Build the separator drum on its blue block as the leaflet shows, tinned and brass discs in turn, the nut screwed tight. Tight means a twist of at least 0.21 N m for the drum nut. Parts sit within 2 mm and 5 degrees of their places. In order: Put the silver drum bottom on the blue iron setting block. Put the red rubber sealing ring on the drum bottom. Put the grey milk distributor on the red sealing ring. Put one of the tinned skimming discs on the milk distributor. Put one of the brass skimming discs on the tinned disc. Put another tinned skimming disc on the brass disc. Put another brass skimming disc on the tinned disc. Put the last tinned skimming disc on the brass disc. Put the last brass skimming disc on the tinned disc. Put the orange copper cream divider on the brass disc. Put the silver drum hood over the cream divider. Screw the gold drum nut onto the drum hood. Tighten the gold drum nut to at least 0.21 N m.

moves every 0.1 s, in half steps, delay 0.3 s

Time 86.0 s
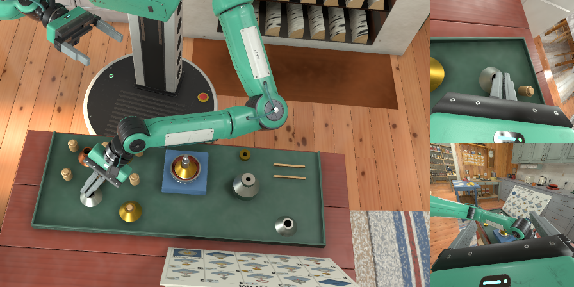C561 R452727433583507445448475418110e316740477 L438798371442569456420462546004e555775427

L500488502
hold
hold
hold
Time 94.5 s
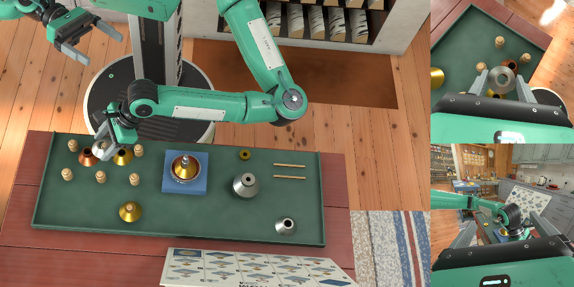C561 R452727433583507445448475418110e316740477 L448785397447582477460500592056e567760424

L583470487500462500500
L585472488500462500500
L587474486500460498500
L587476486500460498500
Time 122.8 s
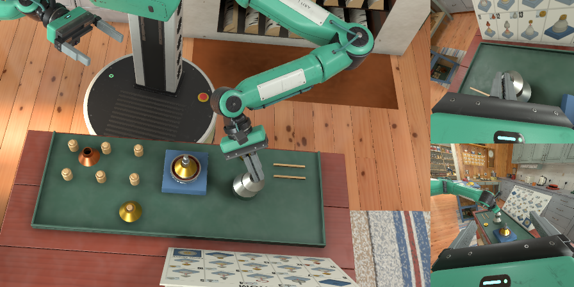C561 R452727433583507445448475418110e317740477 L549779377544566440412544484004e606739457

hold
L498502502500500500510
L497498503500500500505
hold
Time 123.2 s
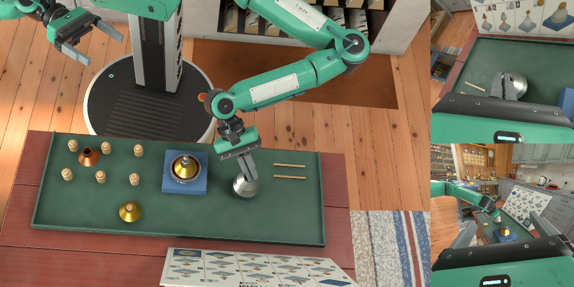C561 R452727433583507445448475418110e317740477 L547785379545566440412545483004e605742455

hold
L500496502
L500490502
L500482502499498504500
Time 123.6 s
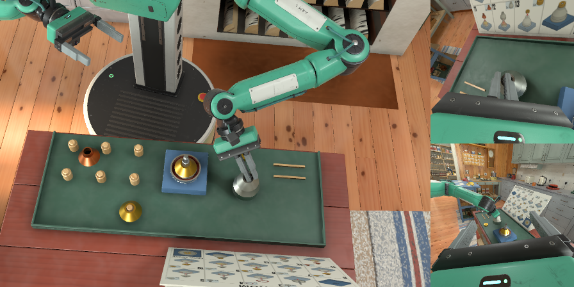C561 R452727433583507445448475418110e316740477 L547785379545566440412545483008e604742455

L498486502501498515500
L495492503502498527500
L493496503503498533500
L491496502502498537500
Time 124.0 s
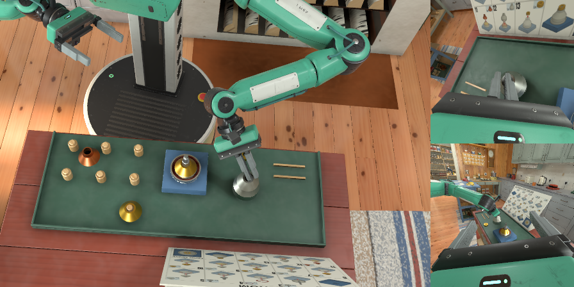C561 R452727433583507445448475418110e316740477 L547783379544567440411543483008e605742455

L492498500504498540500
L492498500504498538540
L494498501504498529540
L494498501502500521540
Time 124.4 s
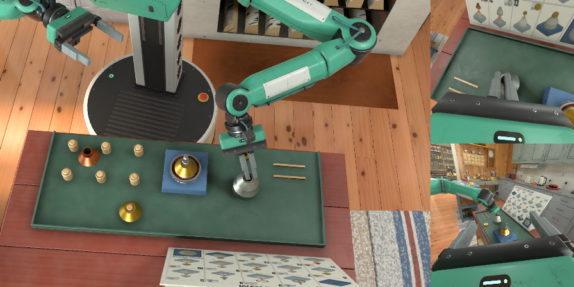C561 R452727433583507445448475418110e316740477 L545782379527577442404520482008e608738461

L496498501499500512526
hold
hold
hold
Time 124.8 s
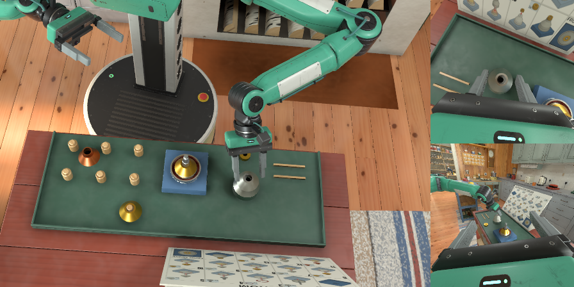C561 R452727433583507445448475418110e316740477 L544783379512582444402501481066e611735466

hold
L500498502503500495500
L500500500504500491500
L500506500505500489500
L500512502502500490500
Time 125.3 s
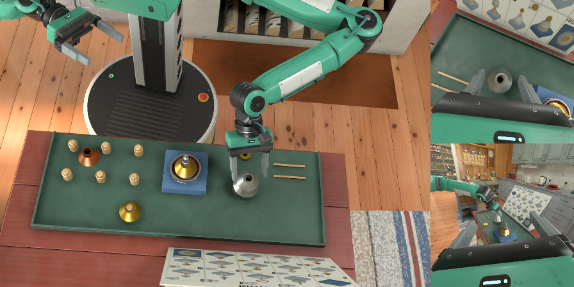C561 R452727433583507445448475418110e316740477 L545783379512582444402501481068e612734467

L500524502501500494500
L500532502
L500528502
L499516504
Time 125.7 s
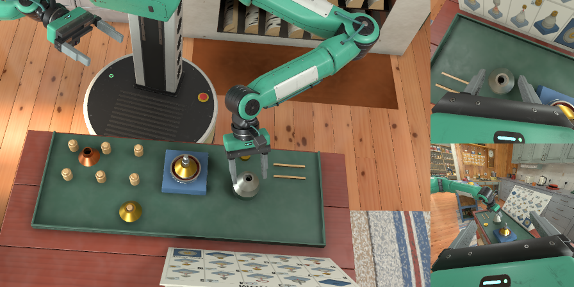C561 R452727433583507445448475418110e316740477 L545785379517582446402508481068e610736464

hold
hold
L498498502
L498498502500500500460
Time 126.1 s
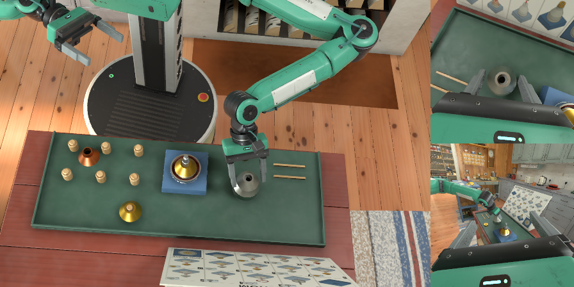C561 R452727433583507445448475418110e316740477 L545790379518583446402509481068e610738463

L500498502500500500460
L500498502500500500460
L500498502500500500490
L500498502500500500490
L500498502500500500490
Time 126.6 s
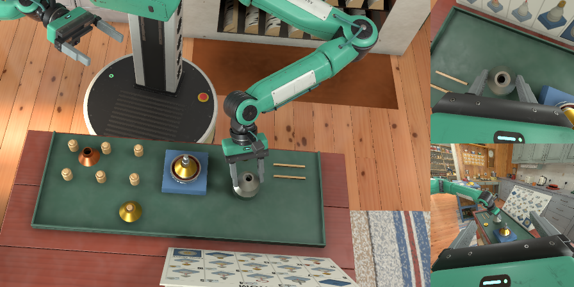C561 R452727433583507445448475418110e316740477 L545790379518583446402509481057e610738463

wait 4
L500484502
L498470502
L491458504498504500500
L478456507500508500500
L450452512500516502500
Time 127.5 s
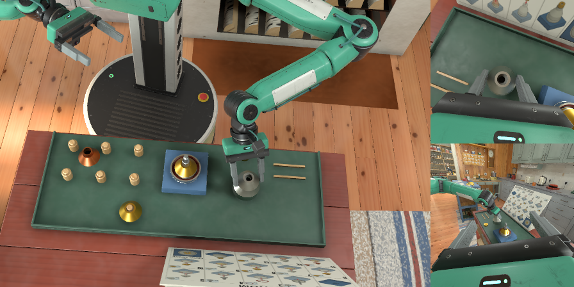C561 R452727433583507445448475418110e316740477 L545789379517583447402508481057e610738463

L425450516499526504500e488496473
L409454521499534506500e484500470
L405458522499536506500
L400466525501534506500
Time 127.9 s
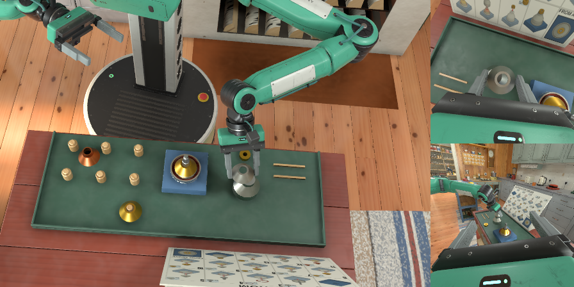C561 R453727433583507445448475418110e316740477 L538780380512583445401507489057e609737462

L401470523501534506500
L405482522499532506500
L418492521499528506500
L443504516499518504500
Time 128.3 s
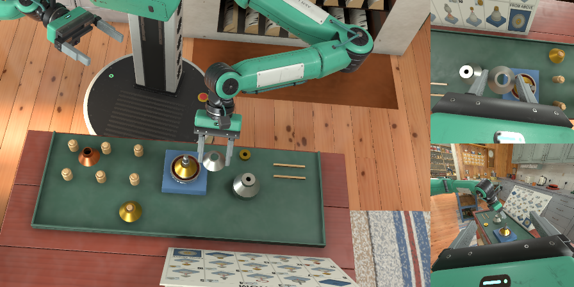C561 R452727433583507445448475418110e316740477 L518772384495583444401503514057e605738455

L469512510500510502500
L489510506
hold
hold
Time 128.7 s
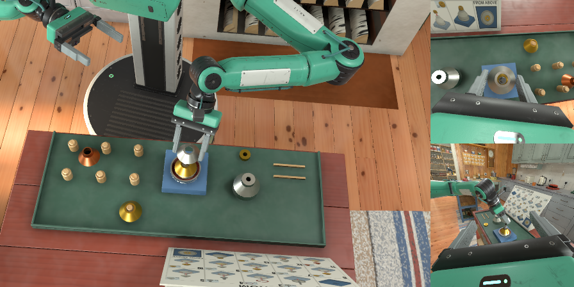C561 R452727433583507445448475418110e317740477 L504771387483582446405501530057e599742447

L500498502
L500500502
L500510502
L498522502500500498500
L498532502e495506497
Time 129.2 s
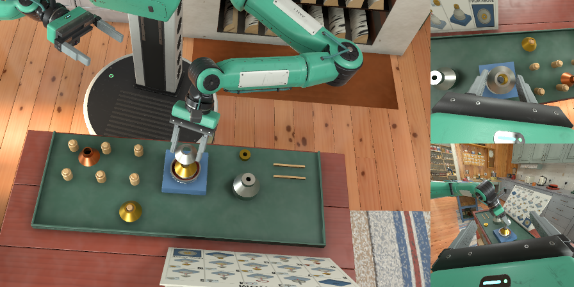C561 R452727433583507445448475418110e317740477 L502772388482582446405500532057e599743447

L498540502500500498500
L500544502
L500544502
L500536502
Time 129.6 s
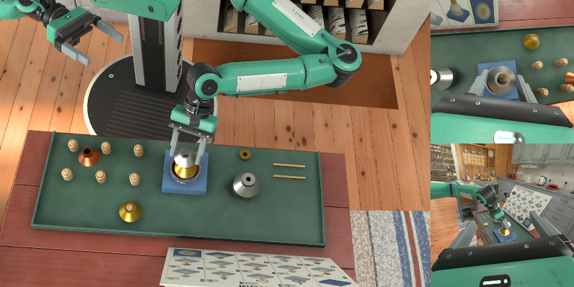C561 R452727433583507445448475418110e316740477 L502778388483583446405501532057e598744447

L502530502
L500520502
L500510502
L500502502
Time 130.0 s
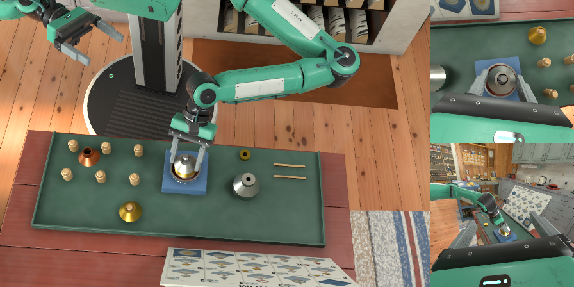C561 R452727433583507445448475418110e316740477 L502787388483583446405501532057e599747448

L500500502500500500510
L500498502500500500507
hold
hold
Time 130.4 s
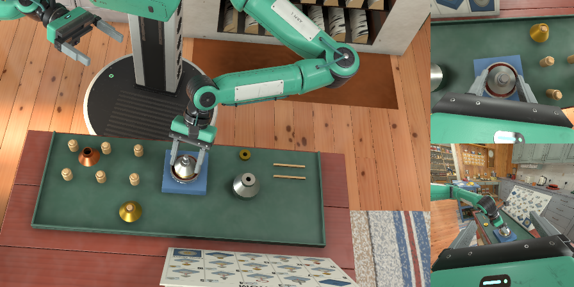C561 R452727433583507445448475418110e316740477 L502789388483583446405502532057e599748448

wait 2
L498482500
L493464496
L477454485498500500500
L460456469498502502500
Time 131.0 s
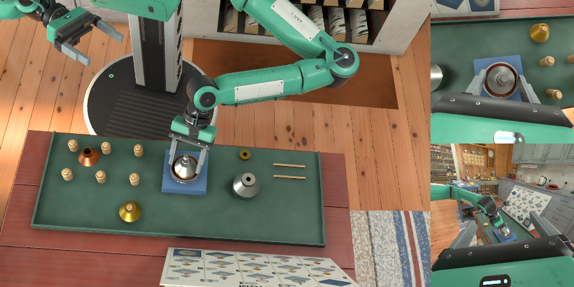C561 R452727433583507445448475418110e316740477 L502789388483583446405501532064e599748448

L437474449
L422494436498500502503e422520428
L413516430498500502500
L413526430495502503500
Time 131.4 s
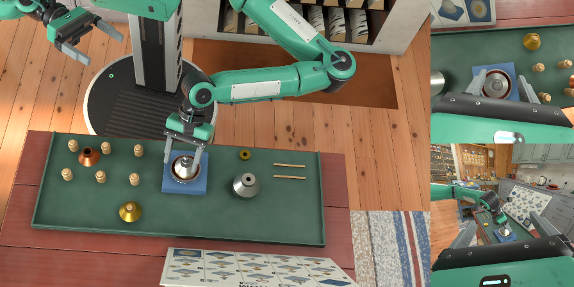C561 R452727433583507445448475418110e316740477 L498782384483582446405501532064e594748443

L416536433
L423538438496502501500
L443532453496500501500
L461522471
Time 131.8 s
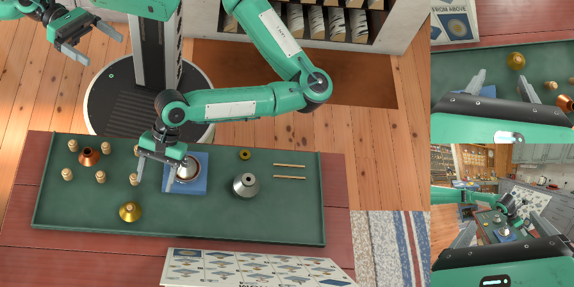C561 R452727433583507445448475418110e317740477 L483783371482582445405500533067e578753429

L482510488
hold
hold
hold
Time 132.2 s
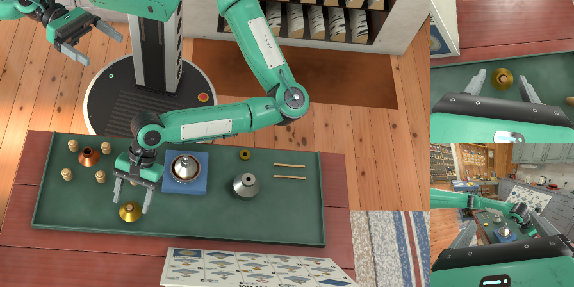C561 R452727433583507445448475418110e317740477 L468791359481580444406500533067e565758423

hold
hold
L502500500
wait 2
L502498502
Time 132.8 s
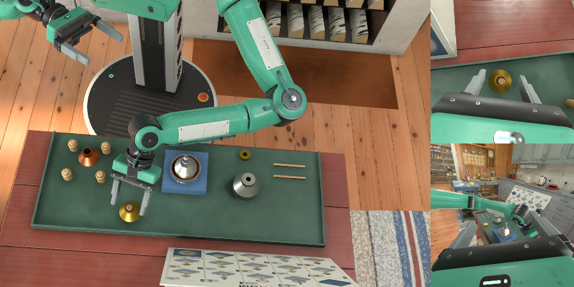C561 R452727433583507445448475418110e317740477 L467791358480580443406500533067e564759423

hold
L502500502
L500510502
L500522502
L499532504
L502534502
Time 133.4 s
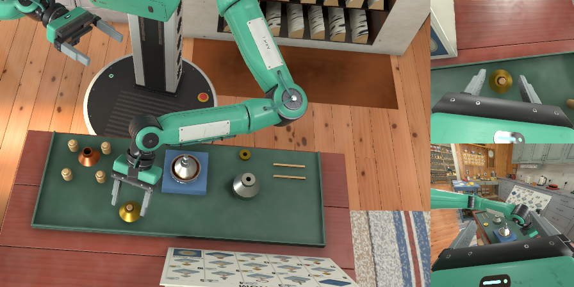C561 R452727433583507445448475418110e316740477 L468792358480580443406500533067e565759423

L500524502
L500514502
L500506502
hold
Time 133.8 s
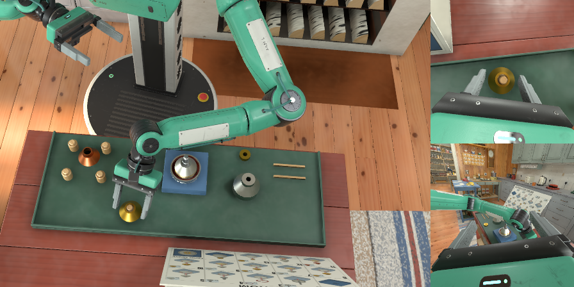C561 R452727433583507445448475418110e317740477 L468799358480580443406500533067e564761424

hold
L500496502500500502460
L500496502500500500460
L502498502500500500460
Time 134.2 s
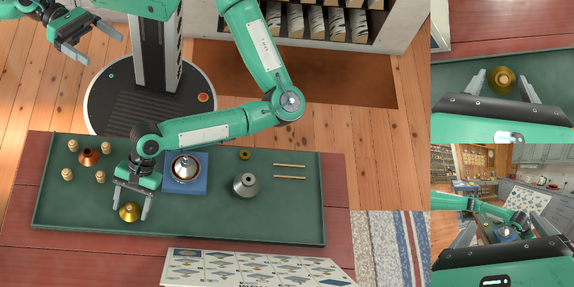C561 R452727433583507445448475418110e317740477 L467800358480580443406500533067e564762424

L502498502500500500490
L502498502500500500490
L500498502500500500490
hold
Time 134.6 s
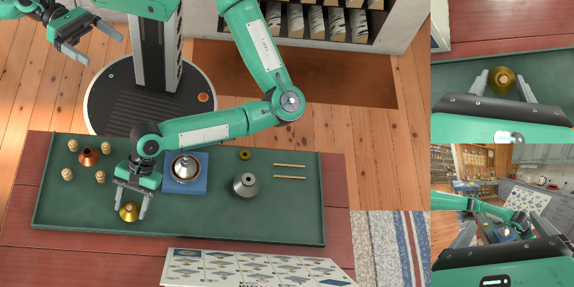C561 R452727433583507445448475418110e317740477 L467800359480580443406500533057e564762424

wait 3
L500484500
L502468502e500482492
L502452502
L505446505
L519444516
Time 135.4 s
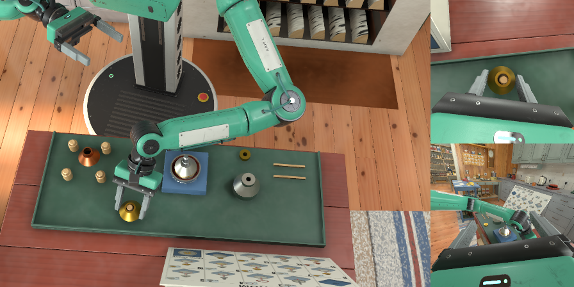C561 R452727433583507445448475418110e317740477 L467798358480580444406500533057e564762424

L536448530
L551448546
L564446555
L569450560500498500500
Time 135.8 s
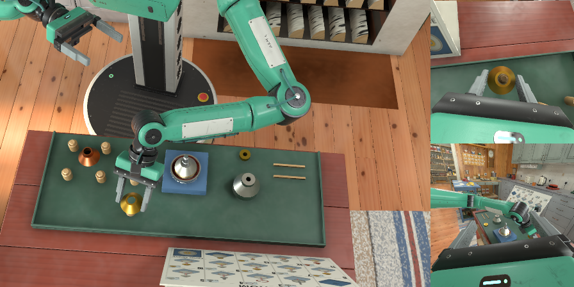C561 R452727433583507445448475418110e317740477 L470788361480580443406500533057e566757423

L571454560
L572460563
L574464563e572462557
L571476560500498498500e567460558
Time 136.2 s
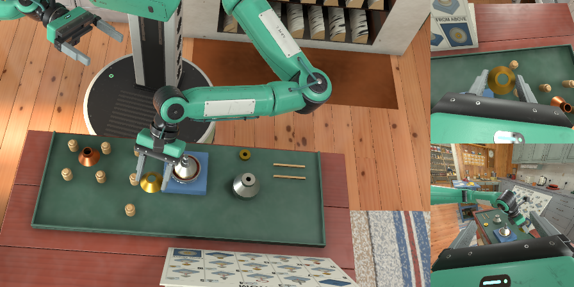C561 R452727433583507445448475418110e316740477 L483777372480580443405500533057e579752430

L562486552e559472558
L541502538e540488543
L522510521502500500500e519494525
L508510508
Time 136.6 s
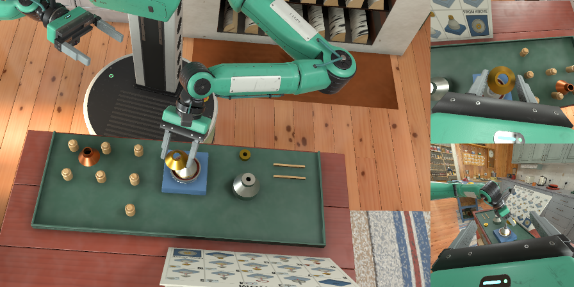C561 R452727433583507445448475418110e316740477 L498771384481580443405500532057e594744441

hold
hold
hold
hold
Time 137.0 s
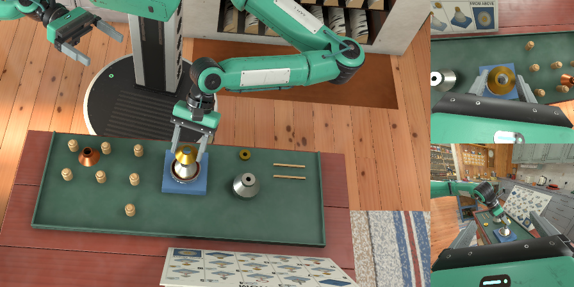C561 R452727433583507445448475418110e316740477 L502773388481580443405500532057e600742448

hold
L497496503
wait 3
L498514502
L498530500
L498546500500500502500
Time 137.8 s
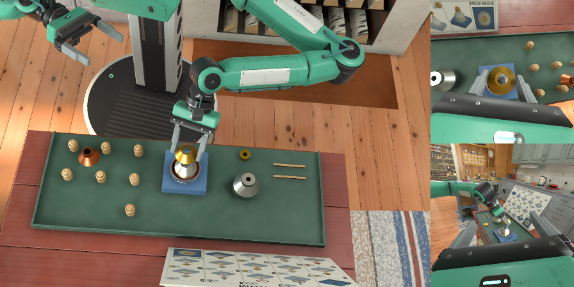C561 R452727433583507445448475418110e317740477 L502772388481580443405500532057e600742448

L500550502
L500550502
L500542502
L500528502
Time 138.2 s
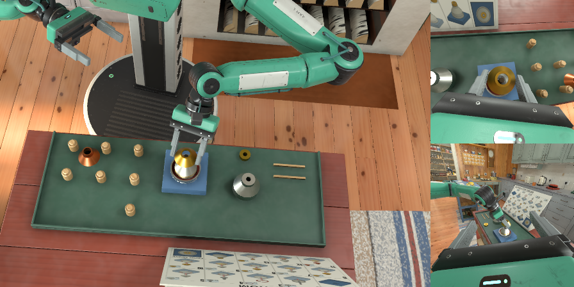C561 R452727433583507445448475418110e316740477 L502778387481580443405500532057e600744449

L499516504
L499506504
L500502502500500500510
L500498502500500500507
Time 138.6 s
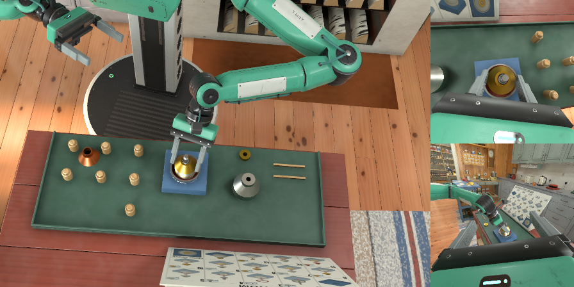C561 R452727433583507445448475418110e316740477 L502787387480580443405499532057e600747450

hold
hold
hold
hold
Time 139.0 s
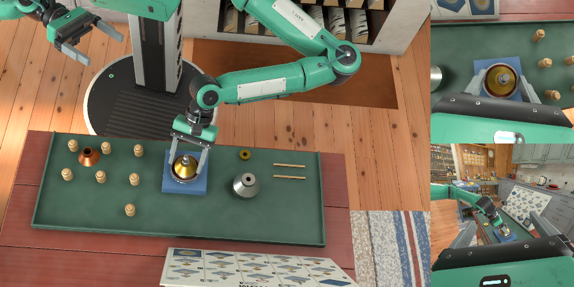C561 R452727433583507445448475418110e316740477 L502789387480580443405499532067e600748450

L500482502
L500460502
L500432502
L500414502
L498420502e492472482
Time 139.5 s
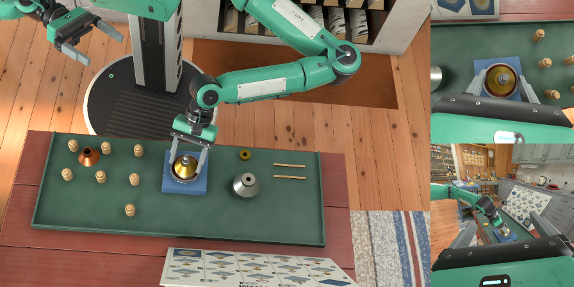C561 R452727433583507445448475418110e316740477 L502788388480580443405499532064e600748450

L491442502
L468474505500504500500
L442502512500506498500
L417522515500512498500
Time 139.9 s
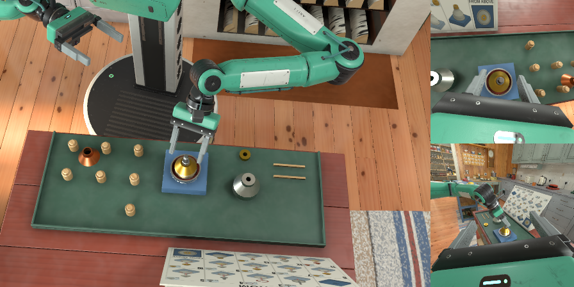C561 R452727433583507445448475418110e316740477 L502772388480580443405499532064e600743448

L398530517500516500500
L391532519500516500500
L391532521500518500491e413534440
L393532522500518498500
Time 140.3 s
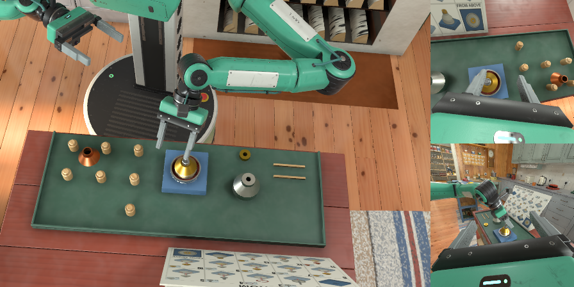C561 R452727433583507445448475418110e317740477 L494770389479580444406500535064e592746439

L393534522500518500490
L391536521500518500500
L393536520500518500493
L396532518500516500500e410524470
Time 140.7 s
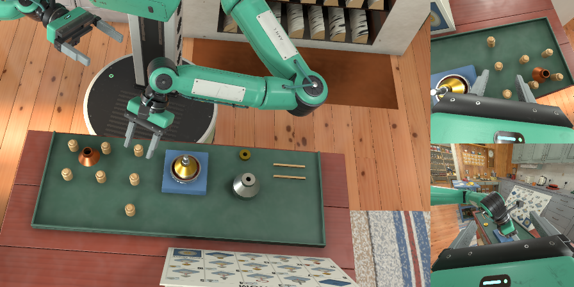C561 R452727433583507445448475418110e317740477 L468779393472581448412500548055e574754427

L404530518502516500500
L425524514500512500500
L452516512
L478506507
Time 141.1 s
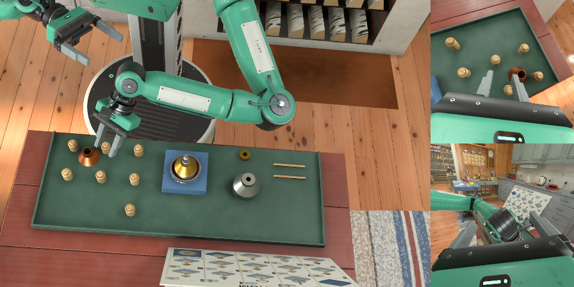C561 R452727433583507445448475418110e317740477 L448786396467581452418500557038e555761419

hold
hold
hold
hold
